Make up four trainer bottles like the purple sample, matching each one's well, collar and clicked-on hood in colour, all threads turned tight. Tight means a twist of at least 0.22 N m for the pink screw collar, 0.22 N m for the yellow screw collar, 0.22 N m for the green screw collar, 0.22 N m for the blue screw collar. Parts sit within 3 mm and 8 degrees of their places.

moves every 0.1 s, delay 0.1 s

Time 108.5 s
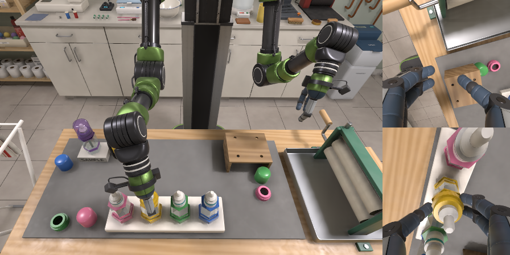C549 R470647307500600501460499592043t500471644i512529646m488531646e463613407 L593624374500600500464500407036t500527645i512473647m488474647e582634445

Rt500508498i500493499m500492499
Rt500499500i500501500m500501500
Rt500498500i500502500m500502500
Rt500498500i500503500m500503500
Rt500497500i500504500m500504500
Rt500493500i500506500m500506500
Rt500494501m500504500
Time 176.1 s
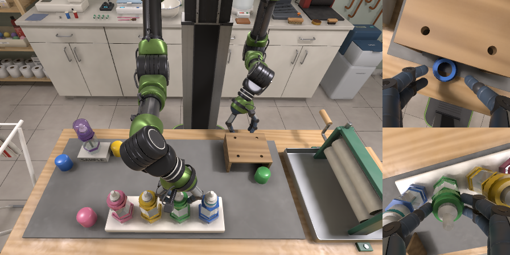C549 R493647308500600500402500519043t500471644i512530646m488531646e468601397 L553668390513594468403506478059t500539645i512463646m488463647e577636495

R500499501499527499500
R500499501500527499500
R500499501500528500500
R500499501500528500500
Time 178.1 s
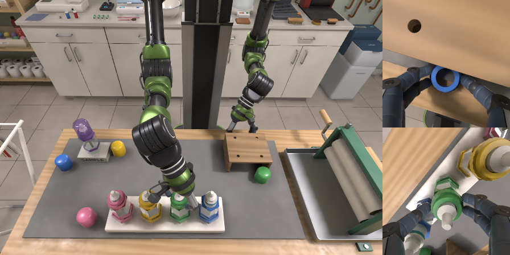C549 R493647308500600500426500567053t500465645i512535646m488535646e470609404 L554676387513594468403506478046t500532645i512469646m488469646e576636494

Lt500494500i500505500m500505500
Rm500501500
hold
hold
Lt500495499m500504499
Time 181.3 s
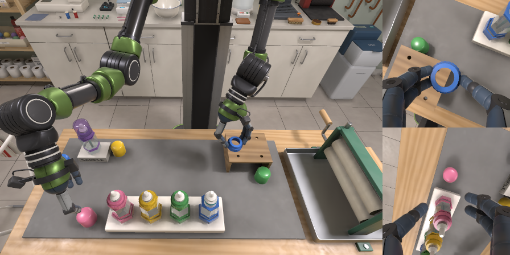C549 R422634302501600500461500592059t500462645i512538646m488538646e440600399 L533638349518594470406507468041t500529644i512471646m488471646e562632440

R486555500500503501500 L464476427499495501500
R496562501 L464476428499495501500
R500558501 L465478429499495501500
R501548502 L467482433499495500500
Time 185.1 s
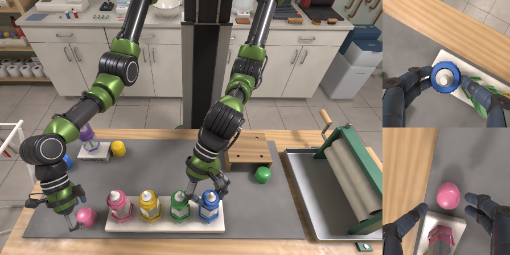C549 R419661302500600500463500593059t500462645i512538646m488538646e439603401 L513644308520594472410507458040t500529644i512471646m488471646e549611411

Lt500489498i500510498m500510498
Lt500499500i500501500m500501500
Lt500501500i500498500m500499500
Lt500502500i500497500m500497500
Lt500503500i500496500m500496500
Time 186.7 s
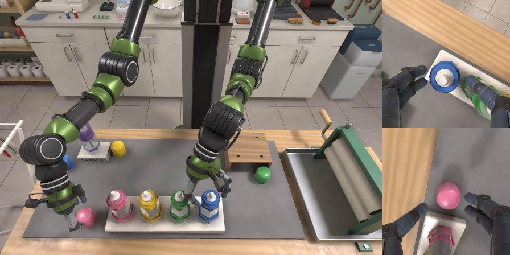C549 R419661302500600500463500593059t500462645i512538646m488538646e439603401 L513644309520594472410507457063t500541646i512461646m488461647e549611411

L502499499508482507500
L503499499511474510500
L503500498512468513500
L504502498512465515500
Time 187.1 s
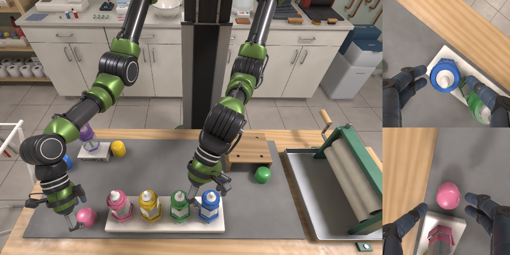C549 R419661302500600500463500593059t500462645i512538646m488538646e439603401 L514644308516598486422504438063t500541646i512461646m488461647e548607407

L504503499510466516500t500492500i500508500m500508500
L504503499507470515500t500497500i500502500m500502500
L503502500505478511500t500489498i500508499m500508499
L502501500502487507500t500495500i500505500m500505500
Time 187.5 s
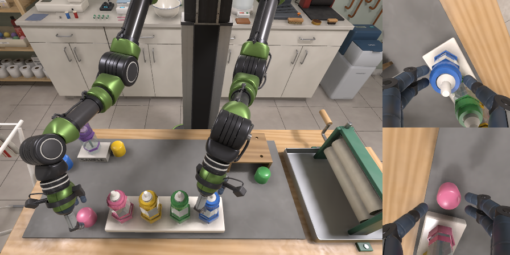C549 R419661302500600500463500593059t500462645i512538646m488538646e439603402 L514645308504600498445501417054t500536646i512465646m488465647e549605405

L501500501t500495500m500505500
Lt500501501i500504501m500504501
Lt500492498i500505499m500506499
Lt500482495i500512497m500513497
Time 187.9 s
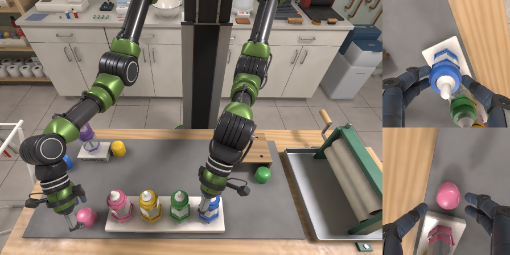C549 R419661302500600500463500593059t500462645i512538646m488538646e439603402 L514646308500600500451500413047t500533645i512469647m488469647e550605404

Lt500475492i500517496m500517495
Lt500478493i500516496
L501499501500503500500t500480494m500516496
L501499502500521500500t500482495m500515496
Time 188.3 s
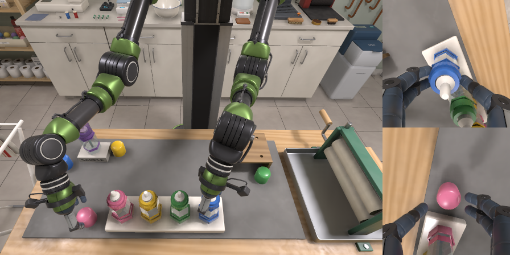C549 R419661302500600500463500593059t500462645i512538646m488538646e439603401 L514646308500600500451500413043t500530644i512469646m488470646e550605404

L501499502500542500500i500515497
L501499502500559500500t500483496i500514497m500514497
L500499502500567501500
L500499502500570501500t500484496m500513497
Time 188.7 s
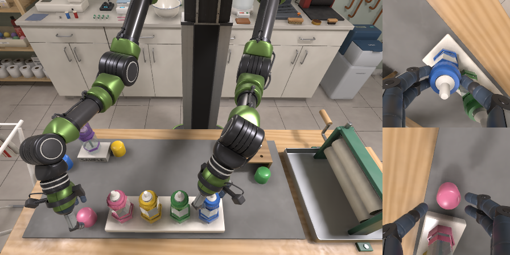C549 R419661302500600500463500593059t500462645i512538646m488538646e439603401 L514646308501600500419501441043t500530644i512469646m488470646e552603402

L500499502500567502500
L500498502500549502500i500513497
L501498502500527502500t500488497i500510498m500510498
L501498503501508501500t500496499i500503499m500503499
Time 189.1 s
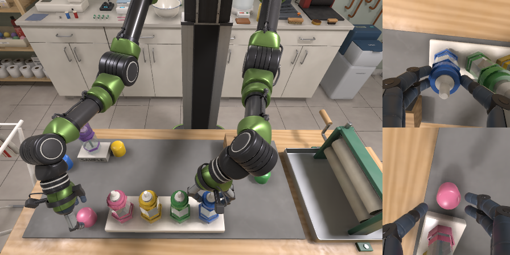C549 R419661302500600500463500593059t500462645i512538646m488538646e439603402 L514646308500600499400500505043t500530644i512469646m488470646e553588392

L501498503501495501500t500501500i500499500m500499500
L501498502500477500500t500502500i500498500m500498500
L501499502500461500500t500503500i500497500m500497500
L501499502500448500500t500504500i500496500m500496500
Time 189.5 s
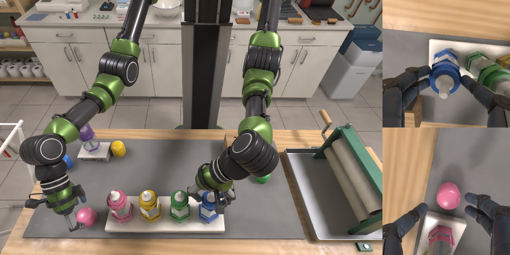C549 R419661302500600500463500593059t500462645i512538646m488538646e439603402 L514646308501600500401501488048t500532645i512467646m488467647e553593394

L501499501500442500500
L501499501499440501500t500503500i500498500
L501498500498442501500t500496501i500504500m500504500
L500499500498457501500t500496501m500505500
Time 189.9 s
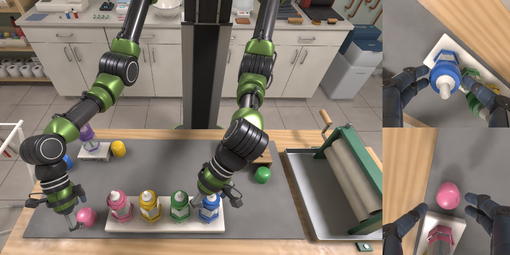C549 R419661302500600500463500593059t500462645i512538646m488538646e439603402 L514646308500600501427501431053t500535645i512464646m488465647e552603402

L500499501499474500500t500496501i500505500
Lt500497500i500505500m500505500
L501500501500500500500t500495499i500503500
L501500502500522500500t500486496i500509498m500510498
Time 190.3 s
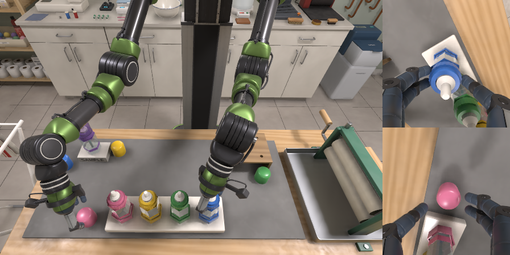C549 R419661302500600500463500593059t500462645i512538646m488538646e439603401 L514646308500600500444500417046t500532645i512468646m488469647e551605404

L501500502500543500500t500478493i500516496m500516496
L501500502500559500500
L500499502500566501500t500481495m500516496
L500499502500565502500t500483495
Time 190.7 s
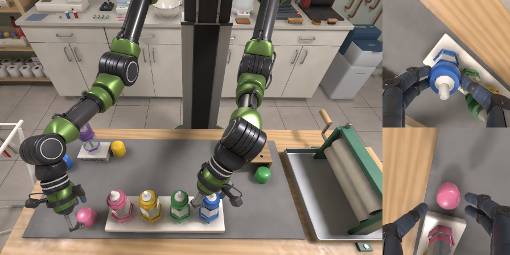C549 R419661302500600500463500593059t500462645i512538646m488538646e439603401 L514646308502600501410502457042t500529644i512469646m488469646e552599399

L500499502500561502500t500484496i500515497m500515497
L500498502500550502500i500514497m500514497
Lt500485496
L501498503500514502500t500491498i500508499m500508499
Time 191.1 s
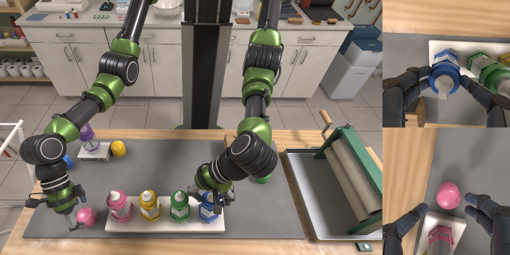C549 R419661302500600500463500593059t500462645i512538646m488538646e439603402 L514646308501600500400501509043t500529644i512469646m488469646e552588392

L501498503500501501500t500499500i500501500m500501500
L501498503500487501500t500501500i500499500m500499500
L501499502500468500500t500502500i500497500m500497500
L502499502500451500500t500503500i500496500m500496500
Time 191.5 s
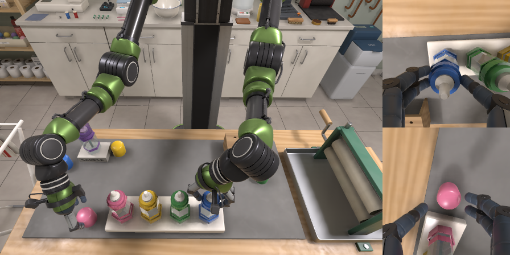C549 R419661302500600500463500593059t500462645i512538646m488538646e439603402 L514646308500600500400500504047t500531645i512467646m488467647e553588392

L502499502500440500500t500504500i500496500m500496500
L501498502499435501500
L501498501499434501500i500499500
L500498501499442501500t500496501i500505500m500505500
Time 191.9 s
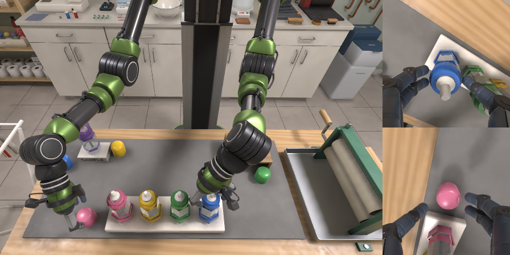C549 R419661302500600500463500593059t500462645i512538646m488538646e439603402 L514646308501600501419501441054t500535645i512464646m488464647e552602401

L500499500499460501500i500505500m500505500
Li500505500m500505500
L500501501499492500500t500497500i500505500m500505500
L501500501499508500500t500492498i500506499m500506499
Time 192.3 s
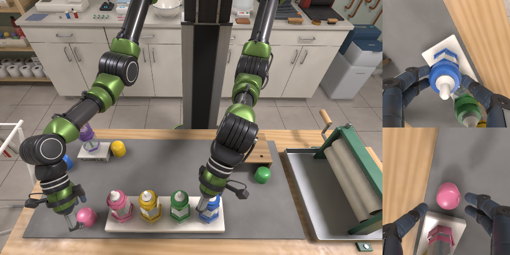C549 R419661302500600500463500593059t500462645i512538646m488538646e439603401 L514646308500600500444500417046t500531646i512468646m488468647e551605404

L501500502500531500500t500483495i500512498m500513497
L501500502500551500500t500479493i500515496m500516496
L501500502500563500500t500482495i500514497m500514497
L500499502500566501500m500515497
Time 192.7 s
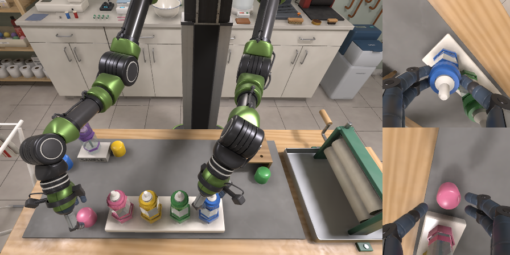C549 R419661302500600500463500593059t500462645i512538646m488538646e439603401 L514646308502600501415502448042t500529645i512469646m488469646e552601400

L500499502500563502500t500484496m500514497
L500499502500558502500t500485496i500513497m500513497
L501499502500543502500t500486496i500512497
L501499503t500488497i500511498m500511498
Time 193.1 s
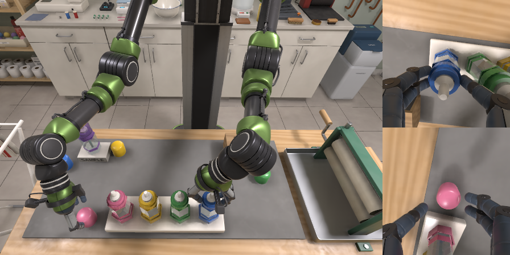C549 R419661302500600500463500593059t500462645i512538646m488538646e439603402 L514646308501600500400501508043t500529645i512469646m488469646e552587391

L501499503500509501500t500494499i500505499m500505499
L501498503500498501500t500501500i500499500m500499500
L501499503500481501500t500502500i500498500m500498500
L501499502500462500500t500503500i500497500m500497500
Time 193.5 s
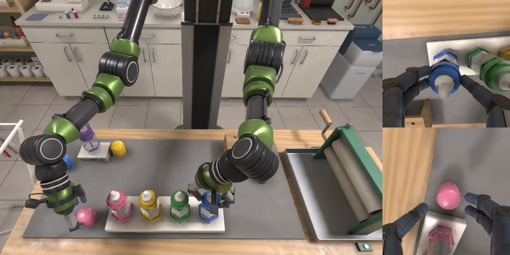C549 R419661302500600500463500593059t500462645i512538646m488538646e439603401 L514646308500600500401500514045t500530645i512468646m488468646e552584390

L502499502500447500500t500503500i500496500m500496500
L501498502500438500500t500506500i500496500m500496500
L501498501499435501500i500498500m500498500
L500498501499434501500t500499500i500501500m500502500
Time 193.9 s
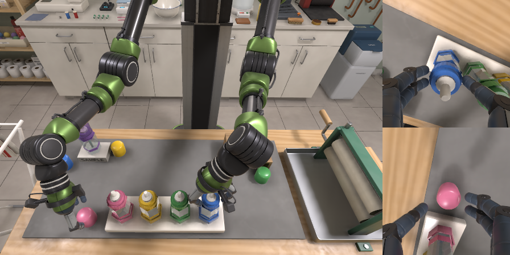C549 R419661302500600500463500593059t500462645i512538646m488538646e439603402 L514646308501600501413502451055t500536645i512464646m488464646e552600399

L500499501498447501500t500496500i500505500m500505500
L500499501498466501500
Lt500496500i500505500m500505500
L501500501499495500500i500505500m500504500
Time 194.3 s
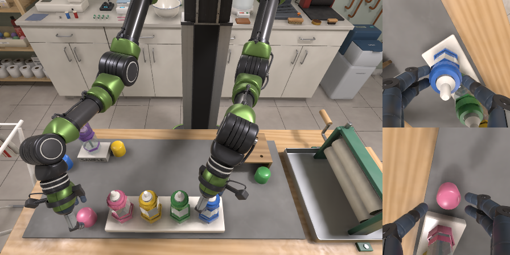C549 R419661302500600500463500593059t500462645i512538646m488538646e439603401 L514646308500600500443500418047t500532645i512468646m488468646e551605404

Lt500494499m500505499
Lt500484496i500511498m500512498
L501500501t500476492i500518495m500518495
Lt500479493i500517495
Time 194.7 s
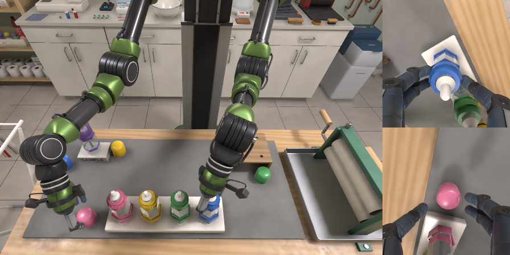C549 R419661302500600500463500593059t500462645i512538646m488538646e439603401 L514646308500600500444500417043t500530645i512469646m488469646e551605404

Lt500480494i500518496m500518496
Lt500482495i500516496m500516496
L501499501500501501500t500483496i500515497m500515497
L501499502500516501500t500484496
L501499502500537500500i500514497m500514497
L501499502500555500500t500485496
